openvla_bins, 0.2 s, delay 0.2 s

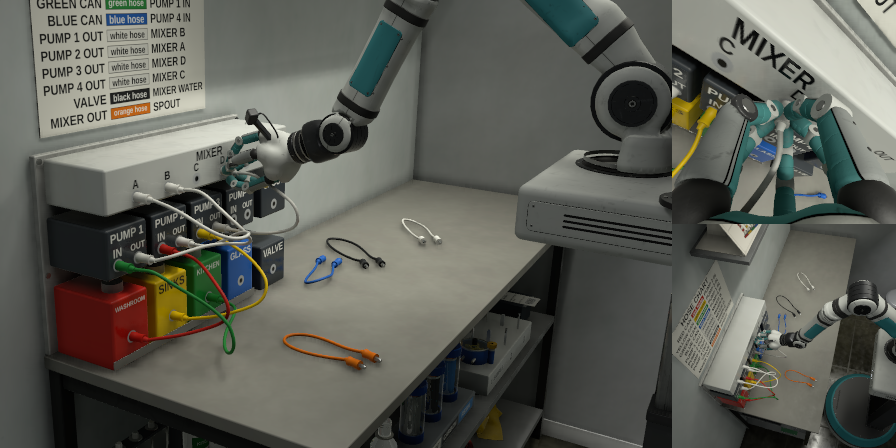R -195 -103 1497, -83 23 51, 54 6 84, 16, tips 0 -15 146, 13 -4 143, 9 12 147, -9 15 147, -17 -5 147. Base. Camera 641, 3 -96 -29

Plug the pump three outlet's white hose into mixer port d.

128 128 128 128 128 128 64 128 123 128 135 126 129 132 133 128 123 133 128 122 126 128 128 128 128
